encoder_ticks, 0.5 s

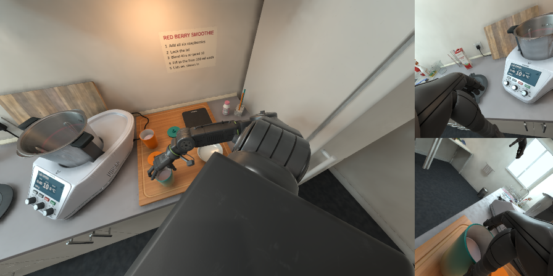R joints 2 57 -33 123 62 -42 -22, 379 -153 120, 9 15 -98, 50 85 18, 81, tips 13 -10 103, 20 89 104, 5 90 105, -8 34 56, -18 32 51. L joints 71 67 -59 87 89 -67 13, 575 362 352, -7 -24 -97, -99 15 4, 78, tips 12 6 105, 17 -85 105, 3 -85 105, -11 -85 102, -24 -85 87. Torso joints 940. Base. Head -57 54. Camera 94 -61 692, 32 -50 -81, -84 -55 0
2075,2694,1678,3451,2757,1569,1796,81,13,-10,103,20,89,104,5,90,105,-8,34,56,-18,32,51,2861,2811,1381,3035,3057,1287,2192,78,12,6,105,17,-85,105,3,-85,105,-11,-85,102,-24,-85,87,940,0,0,2048,1402,2657

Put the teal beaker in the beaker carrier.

2074,2688,1670,3437,2759,1577,1783,73,13,-3,104,20,87,105,5,80,105,-8,34,56,-18,32,51,2861,2811,1381,3035,3056,1287,2192,78,12,6,105,18,-85,105,3,-85,105,-11,-85,102,-24,-85,87,940,0,0,2048,1403,2657
